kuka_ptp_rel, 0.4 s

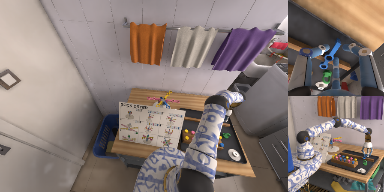R joints 17 74 -44 56 48 66 35, 561 -357 37, 0 1 -100, -3 -100 -1, 41, tips 0 -29 147, 25 15 146, -24 14 146. Torso joints 594. Base. Camera 18 164 796, 66 11 -74, 17 -99 0

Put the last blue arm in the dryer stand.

GRIP(29.1)
SET_thumb({thumb_x 0.0, thumb_y 7.8, thumb_z 0.0})
SET_index({index_x -5.5, index_y -2.9, index_z 0.1})
SET_middle({middle_x 5.5, middle_y -2.7, middle_z 0.1})
